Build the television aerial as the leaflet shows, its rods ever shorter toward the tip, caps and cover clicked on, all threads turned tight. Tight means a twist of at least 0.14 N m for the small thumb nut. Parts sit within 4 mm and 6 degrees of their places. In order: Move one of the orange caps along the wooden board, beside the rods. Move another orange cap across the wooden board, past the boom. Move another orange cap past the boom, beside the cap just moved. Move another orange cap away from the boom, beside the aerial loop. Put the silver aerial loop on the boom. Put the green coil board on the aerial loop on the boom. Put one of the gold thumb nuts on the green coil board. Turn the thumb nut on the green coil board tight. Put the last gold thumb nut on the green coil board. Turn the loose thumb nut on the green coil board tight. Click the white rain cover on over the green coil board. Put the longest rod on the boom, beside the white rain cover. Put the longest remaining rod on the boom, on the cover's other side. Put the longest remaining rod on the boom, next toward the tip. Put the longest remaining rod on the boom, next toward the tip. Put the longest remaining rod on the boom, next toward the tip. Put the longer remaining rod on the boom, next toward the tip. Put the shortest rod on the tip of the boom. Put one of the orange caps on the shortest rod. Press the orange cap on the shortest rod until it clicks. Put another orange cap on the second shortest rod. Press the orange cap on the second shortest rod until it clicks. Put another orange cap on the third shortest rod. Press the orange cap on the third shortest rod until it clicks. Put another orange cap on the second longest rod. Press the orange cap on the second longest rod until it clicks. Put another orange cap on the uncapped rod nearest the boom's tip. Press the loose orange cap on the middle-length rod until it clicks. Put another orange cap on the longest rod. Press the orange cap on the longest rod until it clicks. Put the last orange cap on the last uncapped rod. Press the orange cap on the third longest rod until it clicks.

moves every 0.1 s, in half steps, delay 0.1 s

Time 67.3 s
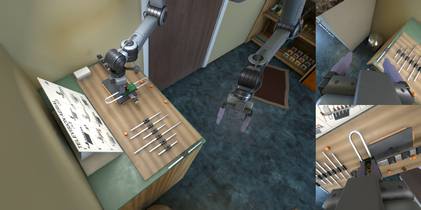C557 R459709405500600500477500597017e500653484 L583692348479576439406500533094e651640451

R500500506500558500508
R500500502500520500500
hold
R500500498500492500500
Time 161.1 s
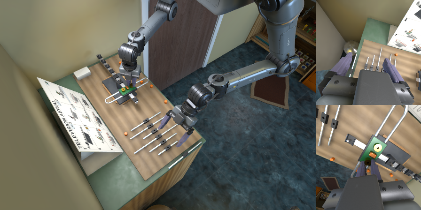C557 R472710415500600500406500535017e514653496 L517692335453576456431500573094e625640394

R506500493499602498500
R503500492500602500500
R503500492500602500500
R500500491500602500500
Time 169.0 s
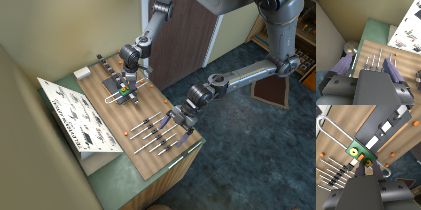C557 R473710413500600500481500598025e511653495 L517692334453576456431500573094e625640394

R495500509500396500500
R493500505500396500500
R493500503500398500500
R493500503499398498500
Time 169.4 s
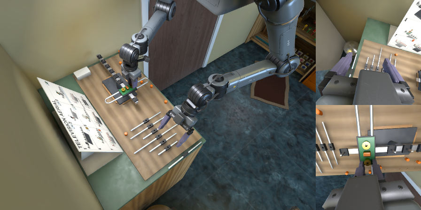C557 R472710415500600500417500555025e513653496 L517692334453576456431500573094e625640394

R494500502499422498475
R498500501500464500500
hold
hold
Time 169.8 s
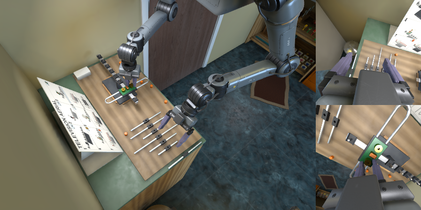C557 R471710415500600500401500513023e514653495 L517692334453576456431500573094e625640394

hold
hold
R500500500500522500500
R504500498500562500500
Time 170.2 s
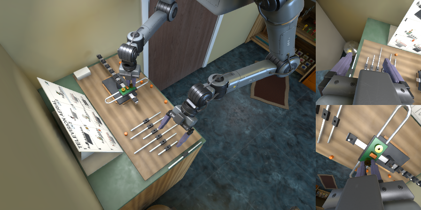C557 R472710415500600500401500515017e514653495 L517692334453576456431500573094e625640394

R506500498500590500500
R507500495500598500500
R504500494500598500500
R504500494500598500500
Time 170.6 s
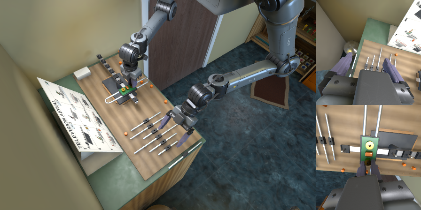C557 R473710414500600500432500573017e513653496 L517692334453577456431500573094e625640394

R503500492500598500500
R500500491500598500500
R499500494500576500500
R498500496500534500500
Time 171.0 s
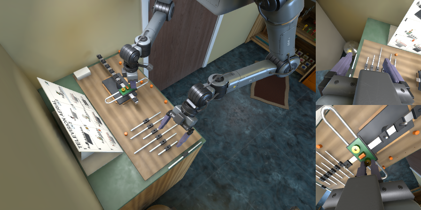C557 R474710413500600500498500600017e510653494 L517692334453576456431500573094e625640394

R500500500500508500500
hold
hold
R498500501500498500510
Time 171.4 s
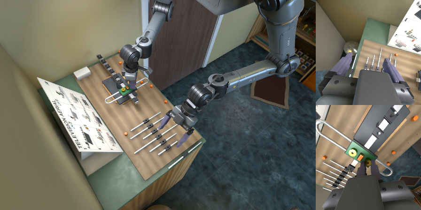C557 R474710413500600500507500600017e510653494 L517692334453576456431500573094e625640394

R498500501500498500508
hold
hold
hold
R502500499
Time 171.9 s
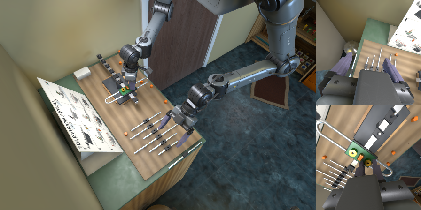C557 R473710413500600500507500600025e510653494 L517692334453576456431500573094e625640394

R500500500500480500500
R497500503500444500500
R493500505500420500500
R495500504500412500500
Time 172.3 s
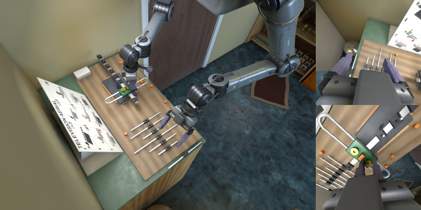C557 R473710413500600500479500598025e511653495 L517692334453576456431500573094e625640394

R497500503500410500500
R498500505500412500500
R495500504500412500500
R494500502500412500500
